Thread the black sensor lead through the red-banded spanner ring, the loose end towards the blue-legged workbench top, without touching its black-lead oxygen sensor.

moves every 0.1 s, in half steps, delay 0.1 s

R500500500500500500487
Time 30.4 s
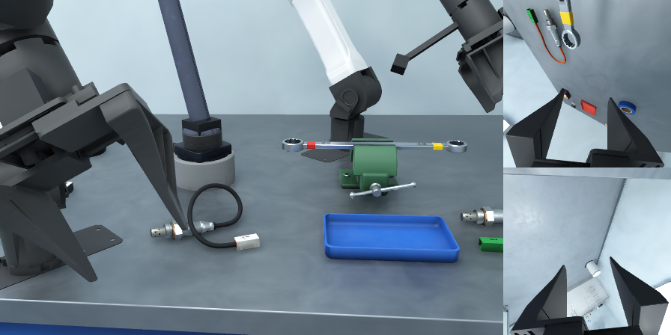C520 R479548331544579457589457514075 L591548433538580455520541589075

R499498528502496504500
R501492570504488510482
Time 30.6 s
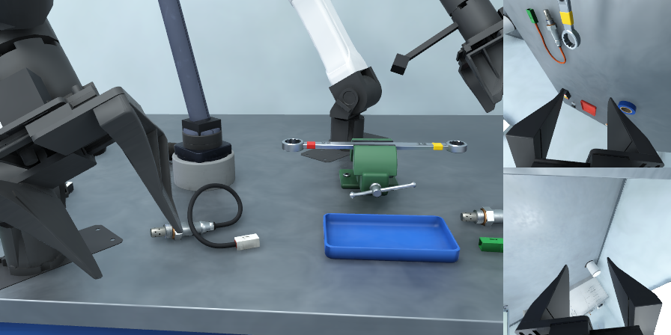C520 R479548331544579457589457514062 L591548433538580455520541589075

R500492610505480514500
R499494628505476516487
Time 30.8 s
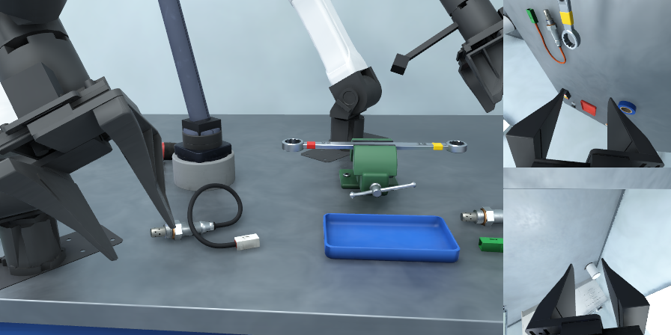C520 R480548338544581460590460517048 L591548433538580455520541589075

R495502632505476516500
R493510632507478518491
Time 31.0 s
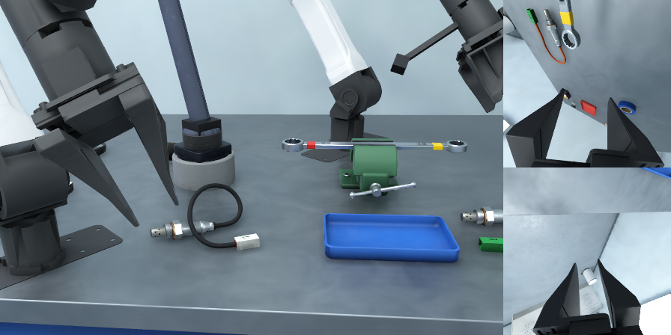C520 R480547349543583465590463524035 L591548433538580455520541589075

R493522632507478520500
R493534630507478520500
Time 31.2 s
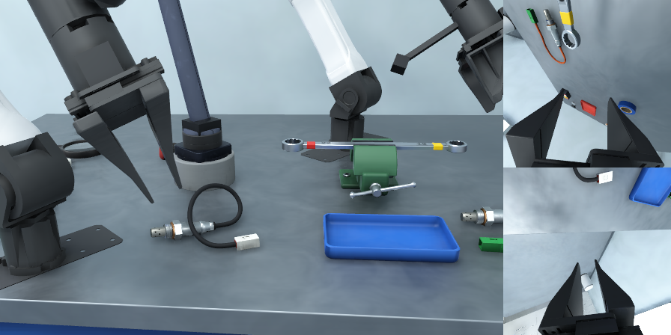C520 R480548361542586470589467530026 L591548433538580455520541589075

R495542626505480518500
R495544624505480518500
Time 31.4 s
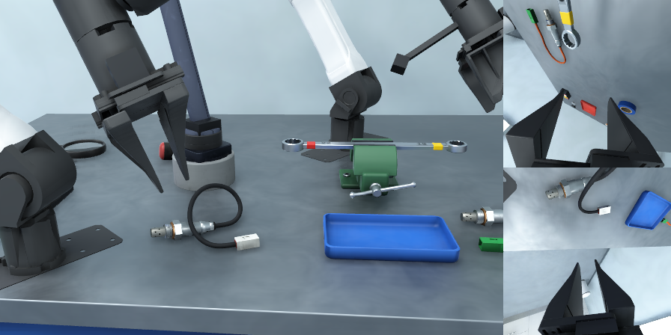C520 R480551372539589475589471536026 L591548433538580455520541589075

R496538602503484514500
R494528560
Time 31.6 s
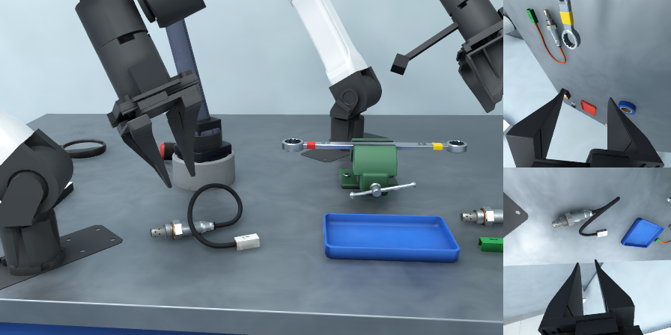C520 R480554383537590479587474541026 L591548433538580455520541589075

hold
hold
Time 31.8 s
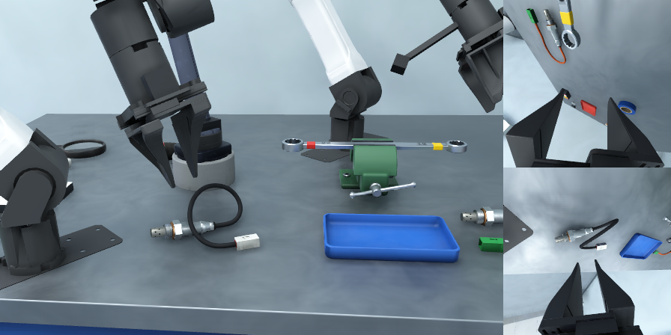C520 R480556387535591480587475542026 L591548433538580455520541589075

R498508500500498504500
R500530500502498504500
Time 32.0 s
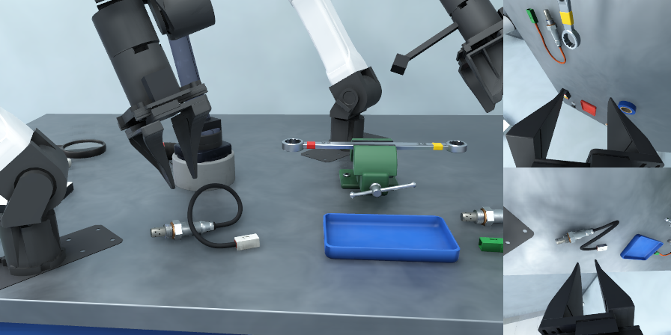C520 R480556388535591480587476543026 L591548433538580455520541589075

R502554500506496506500
R504568496508498506500
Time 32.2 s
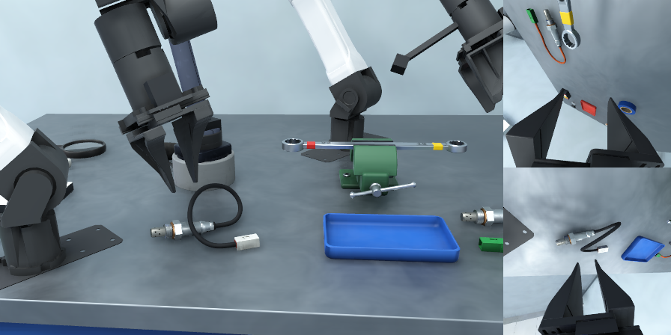C520 R480559388534592481587476543026 L591548433538580454520541589075

R506568494506498506500
R506556496504498504500
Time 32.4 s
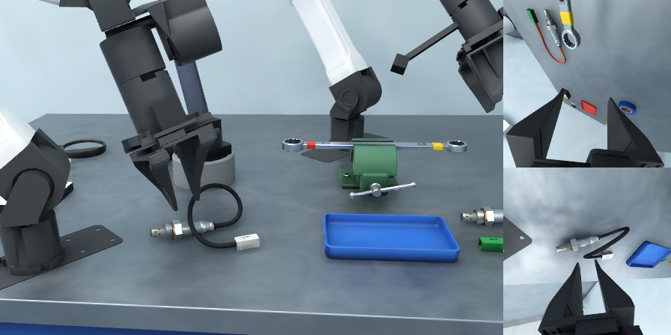C520 R480565387532593483587477543026 L591548433538580455520541589075

R504546496
R504534496
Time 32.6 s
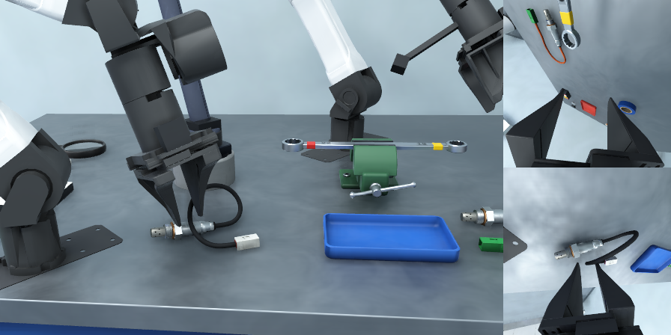C520 R481569387532594484587478543026 L591548433538580455520541589075

R504528496
hold
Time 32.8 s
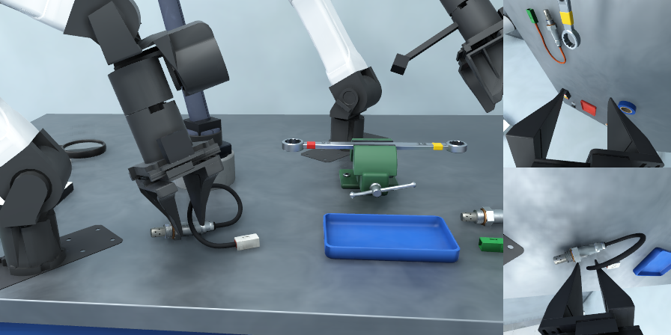C520 R481572387532594485587478543026 L591548433538580455520541589075

R500510500
hold
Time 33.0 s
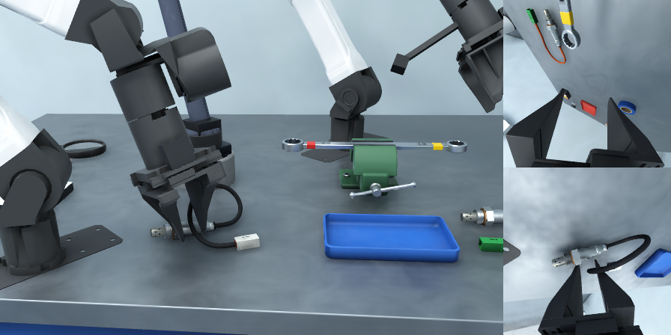C520 R482573386532594485587478543026 L591548433538580455520541589075

R498504500502500500474
hold
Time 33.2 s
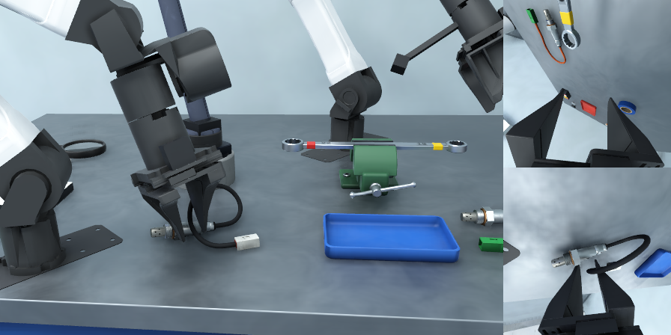C520 R482573386532594485587477543026 L591548433538580455520541589075

hold
hold
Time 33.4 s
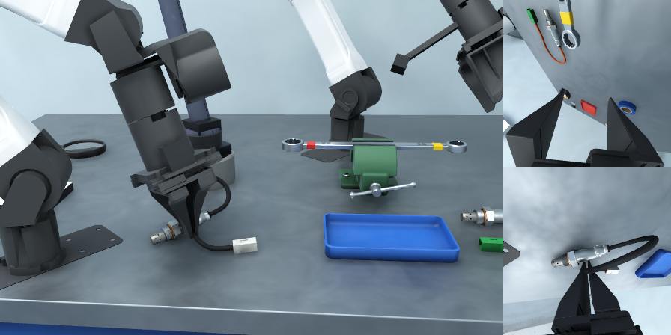C520 R482573386532594485587477543004 L591548433538580455520541589075

hold
hold
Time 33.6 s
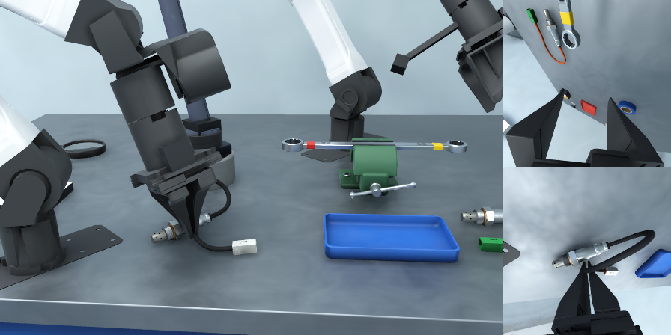C520 R482573386532594485587477543004 L591548433538580455520541589075

R508470510498486498500
R517440517496472494500
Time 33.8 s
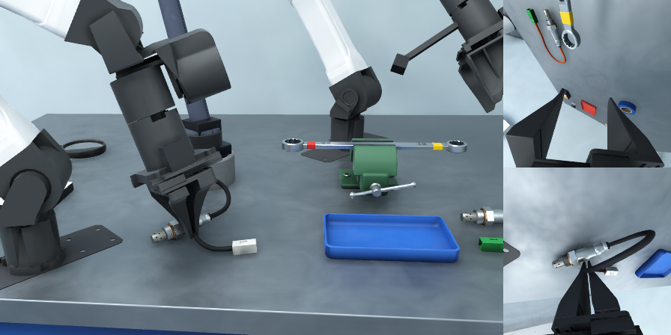C520 R482573387532594485587477543004 L591548433538580455520541589075

R527414525496462490500
R533408529496458488500
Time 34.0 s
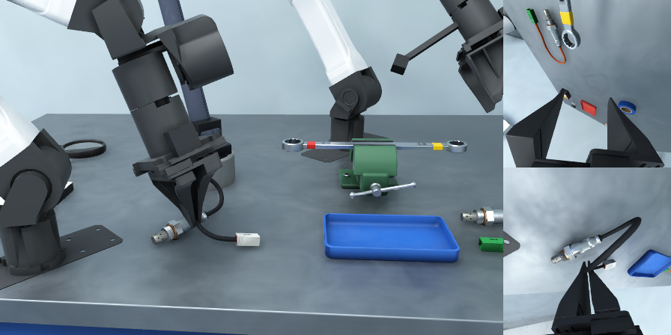C520 R483568388534593487583477551004 L591548433538580454520541589075

R537412535496456488500
R544416538496456488500
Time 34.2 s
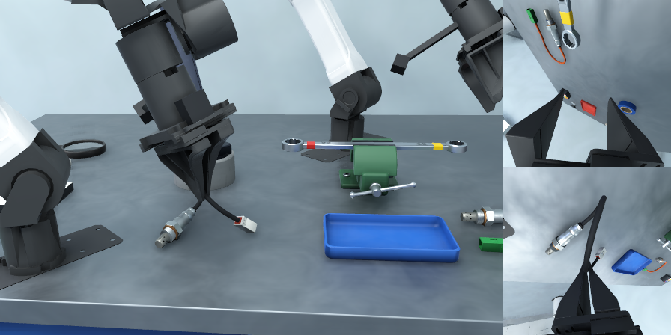C520 R486560390539592490575475561004 L591548433538580455520541589075

R548422542496456490500
R550428544496458490500
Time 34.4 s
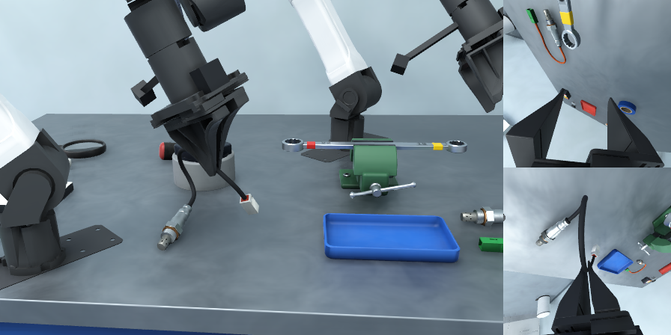C520 R489554394543590494566473571004 L591548433538580455520541589075

R550438548496458488500
R552444552496458488500
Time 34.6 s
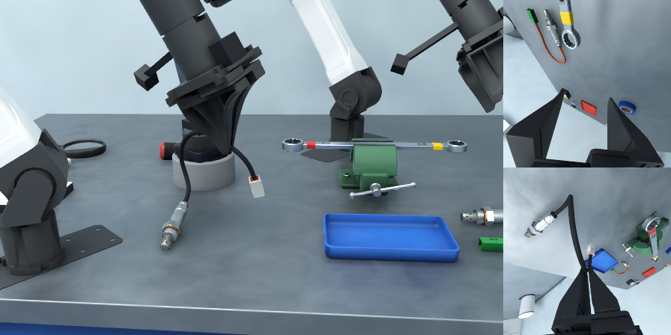C520 R494548397546589498556473578004 L591548433538580455520541589075

R552450554496456488500
R552456556496456488500
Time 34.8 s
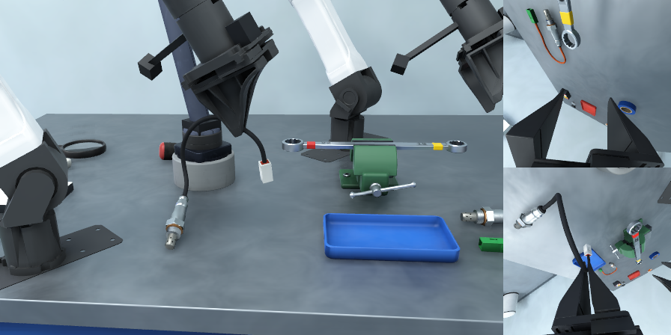C520 R497544401548588503545473585004 L591548433538580455520541589075

R550460558495456486500
R548464560495458486500
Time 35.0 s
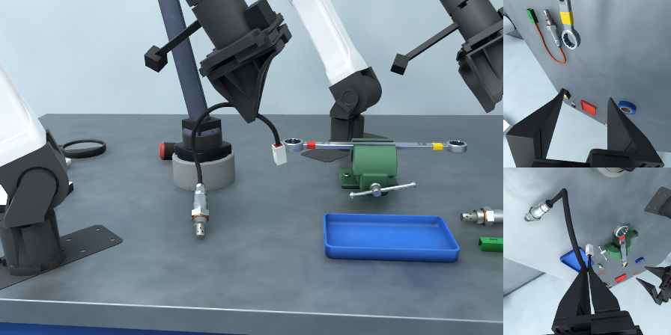C520 R501540406550587507533473591004 L591548433538580455520541589075

R545470562497458486500
R541476564497458486500
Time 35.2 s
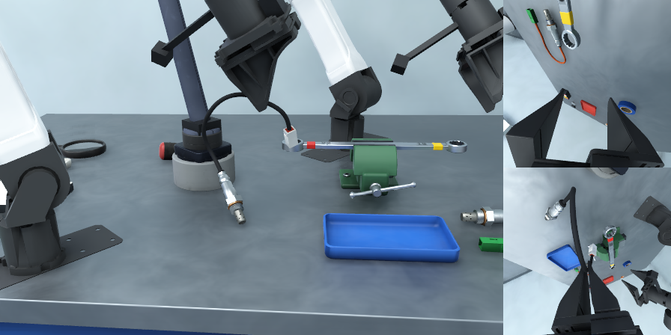C520 R505538411551585512521474594004 L591548433538580455520541589075

R537482567498460488500
R531484563498466488500
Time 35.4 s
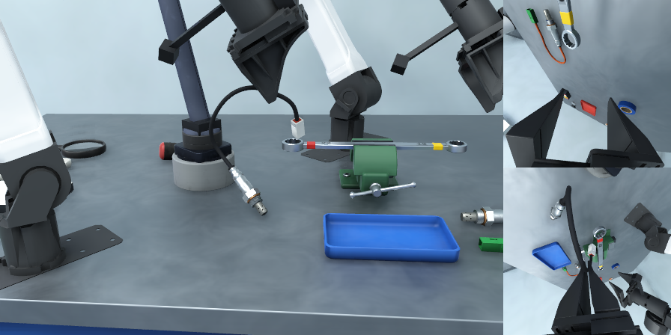C520 R508537416552584518508474596004 L591548433538580455520541589075

R522488547498476492500
R513490527
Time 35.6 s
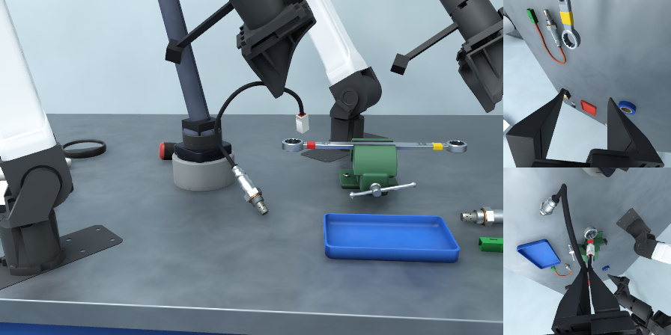C520 R510536421552583521499476597004 L591548433538580455520541589075

R509492514502494496500
hold
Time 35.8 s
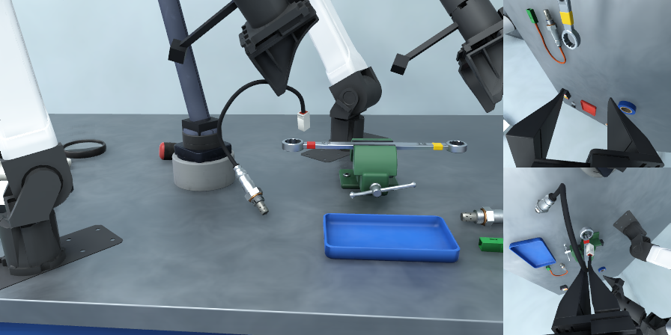C520 R511536422552583522496477597004 L591548433538580455520541589075

hold
hold
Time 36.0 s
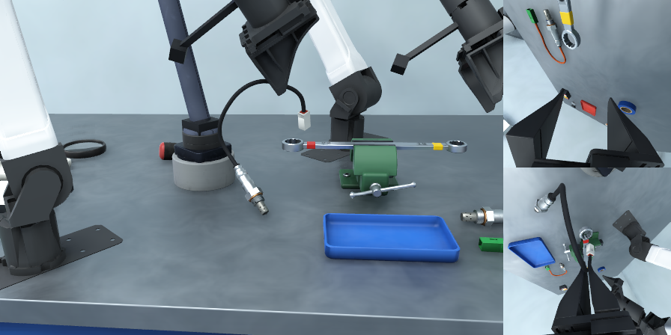C520 R511536422552582522496476597004 L591548433538580455520541589075

R492500506504502504500
R480508505504506510500
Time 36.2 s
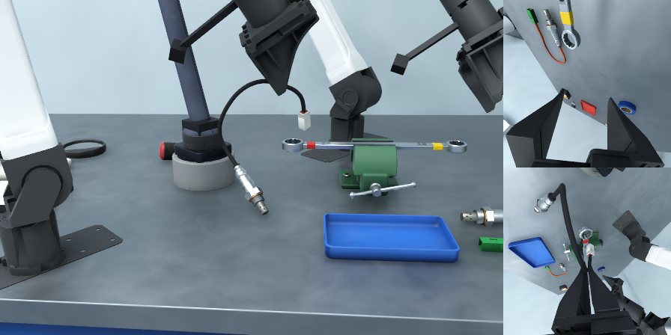C520 R511536422552582523495476597004 L591548433538580454520541589075

R476514503504508512500
R478518503504508512500
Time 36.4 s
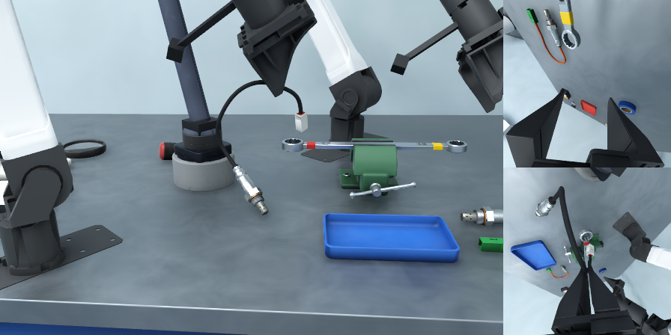C520 R509536422550584522498475597004 L591548433538580455520541589075

R484512503504506508500
hold
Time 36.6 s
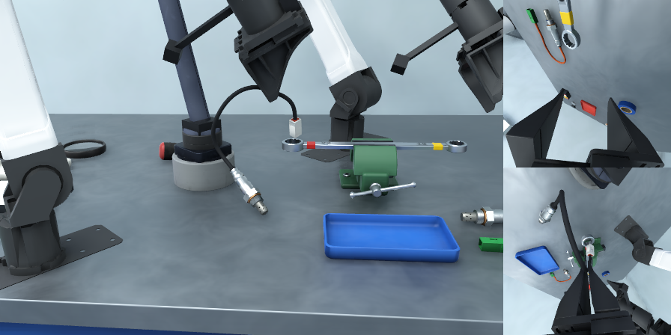C520 R507538422547585522502475597004 L591548433538580455520541589075

hold
hold
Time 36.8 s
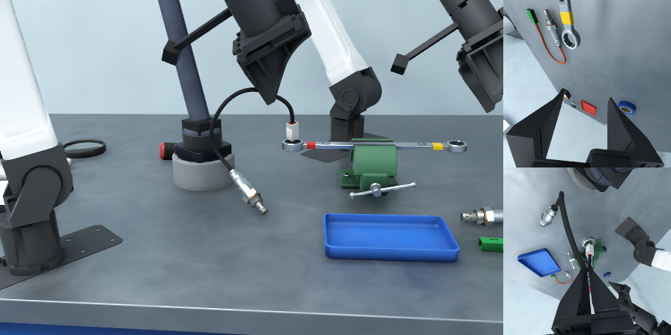C520 R507539422547586521503474597004 L591548433538580455520541589075

R498498506
R500502506
R502508506
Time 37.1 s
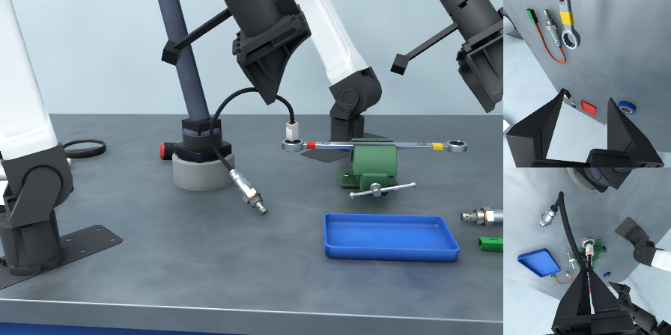C520 R507539422547586521503474597004 L591548433538580455520541589075

R502514508504500498500
R502520510
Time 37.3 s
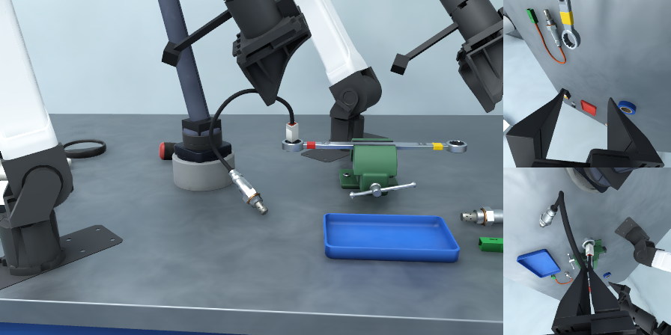C520 R507540423547586522503474597004 L591548433538580455520541589075

R504526512502500502500
R507528516500496512500
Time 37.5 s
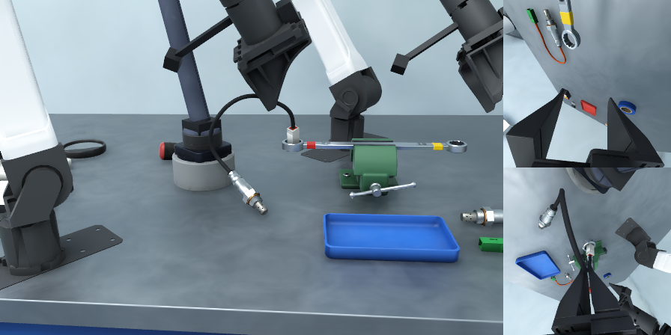C520 R507542423547586522503474596004 L591548433538580455520541589075

R511534520499490522500
R517536519497486534500
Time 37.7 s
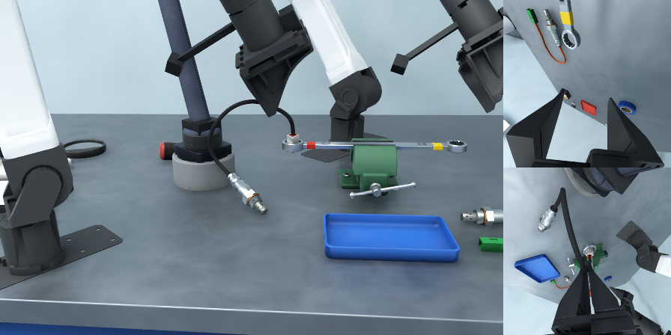C520 R507544424543588522503474597004 L591548433538580454520541589075

R523532517498486540500
R527528513498486542500
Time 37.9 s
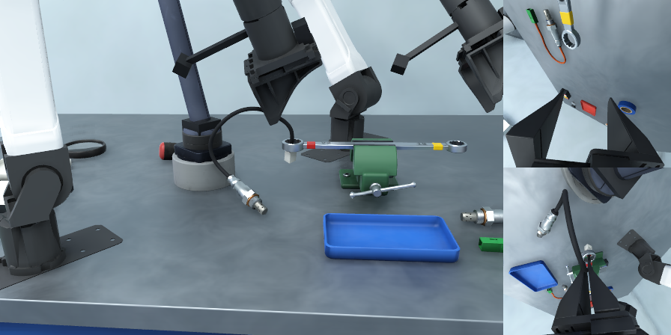C520 R509548426532592522501476597004 L591548433538580455520541589075

R526526511500486542500
R524526511500488540500
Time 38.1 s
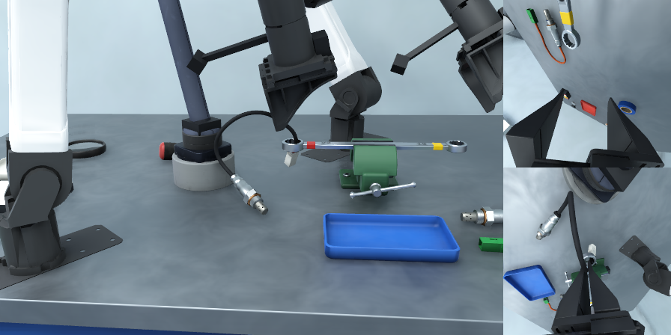C520 R511550427520595522500477597004 L591548433538580455520541589075

R524526509499490534500
R518518507499492522500
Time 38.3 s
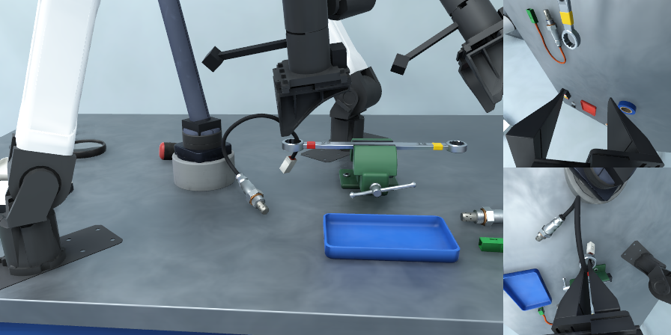C520 R512553427507597522500478597004 L591548433538580455520541589075

R514510505500496510500
hold
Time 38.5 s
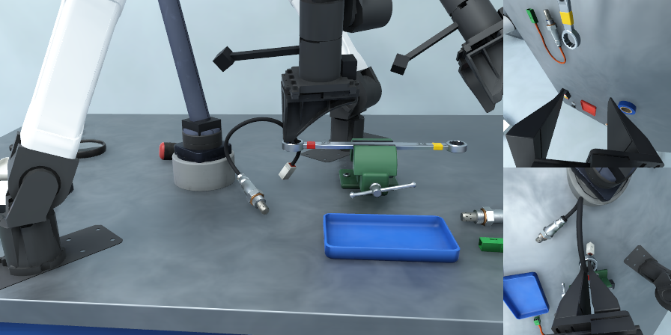C520 R513554427499598521499479598004 L591548433538580455520541589075

hold
hold
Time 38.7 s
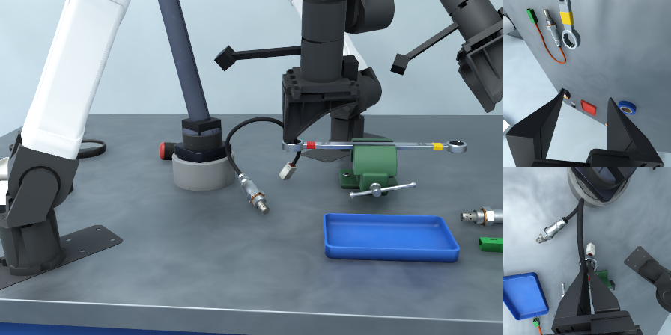C520 R513554428499598521499479598004 L591548433538580455520541589075

R510498504502500498510
R510496504502500498536
hold
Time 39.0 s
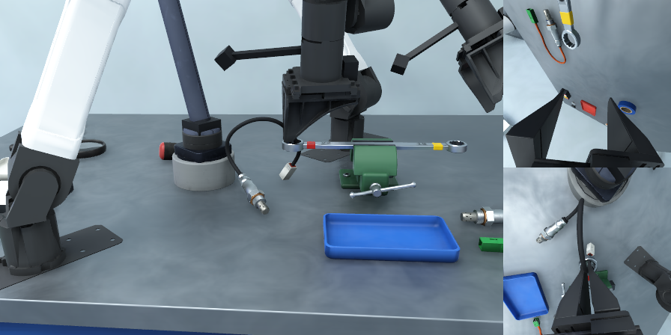C520 R513554428499598521499479598013 L591548433538580454520541589075

hold
R504502498
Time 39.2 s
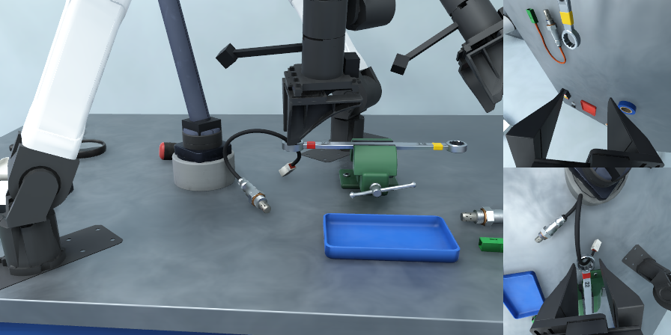C520 R514553428500598522499478598040 L591548433538580455520541589075

R504498498
R502482494500498498500
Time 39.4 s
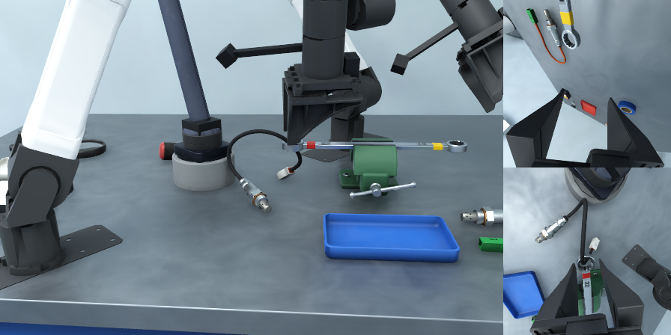C520 R514553428500598522499478598040 L591548433538580455520541589075

R498460488500496494517
R495438480501490484500
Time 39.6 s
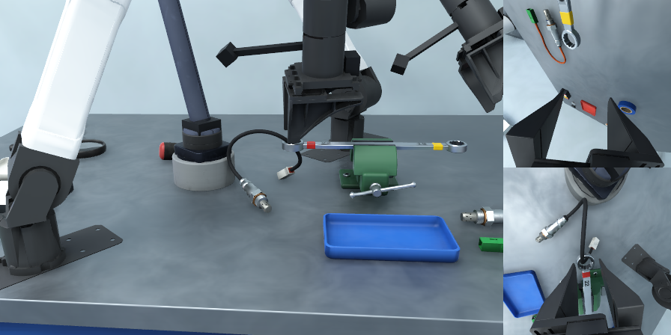C520 R514552428500598522499478598040 L591548433538580455520541589075

R491416472503484472533
R489402468505480464500
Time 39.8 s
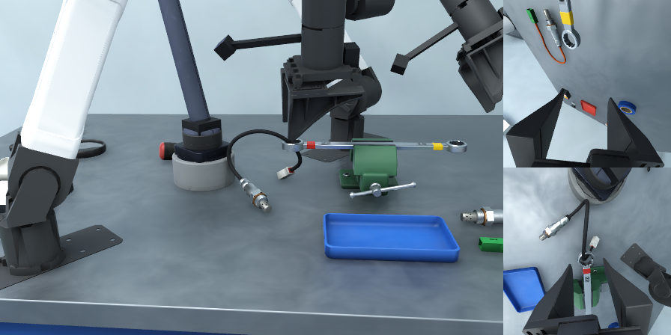C520 R513549426502598522496478598057 L591548433538580455520541589075

R487402467504480462500
R487432473501486474500
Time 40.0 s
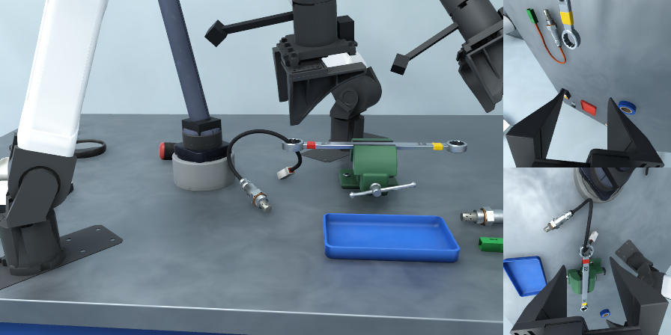C520 R513541424511597524488477597075 L591548433538580455520541589075

R489468482
hold
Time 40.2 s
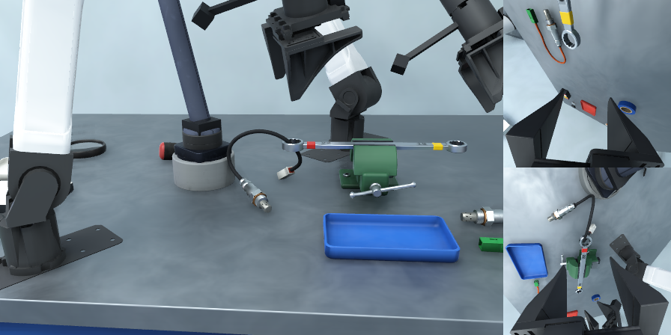C520 R512533422520595526481478596075 L591548433538580454520541589075

hold
hold
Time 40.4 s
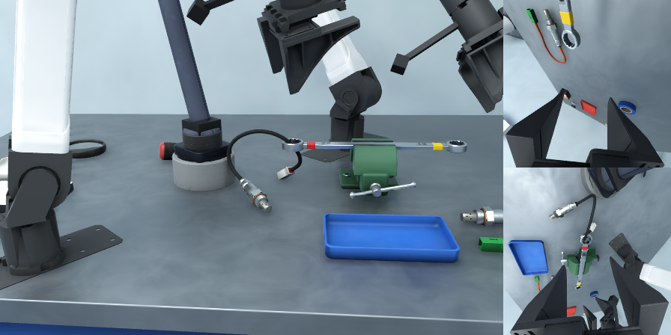C520 R512532421521594526480478595075 L591548433538580455520541589075

hold
hold
hold
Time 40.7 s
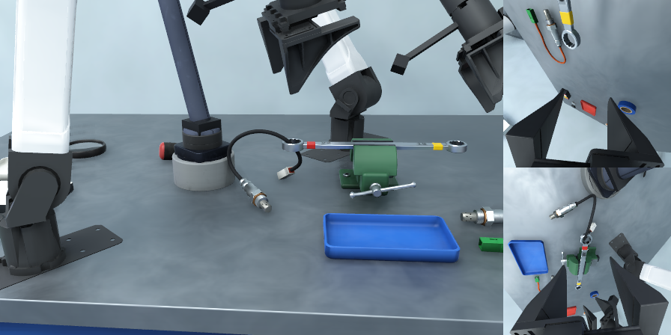C520 R512532421521594526480478595075 L591548433538580455520541589075

hold
hold
